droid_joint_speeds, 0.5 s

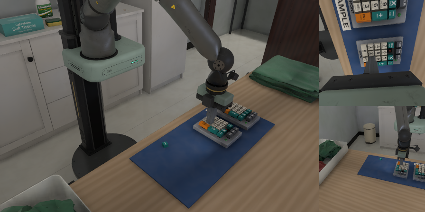R joints 11 51 24 90 -27 45 -65, 610 59 51, 0 0 -100, 100 0 0, 0. Torso joints 522. Base. Camera 978 -572 596, -57 59 -57, 70 71 2

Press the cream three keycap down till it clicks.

[0.06, -0.13, 0.01, 0.06, 0.04, 0.07, 0.00, 0.86, 0.001, 0.000, 0.000, 0.000]
